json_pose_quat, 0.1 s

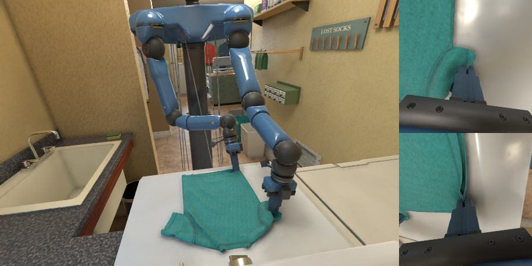R 397 116 959, 36 8 -93, -93 3 -36, 2. L 650 177 951, 0 -11 -99, 0 99 -11, 3. Base. Camera 1113 -103 1478, -91 7 -40, 11 99 -7
{"right": {"position": [0.397, 0.116, 0.959], "rotation": [0.159, -0.690, 0.698, -0.102], "gripper": 0.002}, "left": {"position": [0.650, 0.177, 0.951], "rotation": [0.002, -0.002, 0.999, -0.054], "gripper": 0.003}, "base": [0.000, 0.000, 0.000]}

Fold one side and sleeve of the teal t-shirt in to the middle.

{"right": {"position": [0.398, 0.116, 0.959], "rotation": [0.160, -0.690, 0.698, -0.102], "gripper": 0.001}, "left": {"position": [0.651, 0.175, 0.951], "rotation": [0.001, -0.001, 0.999, -0.054], "gripper": 0.000}}
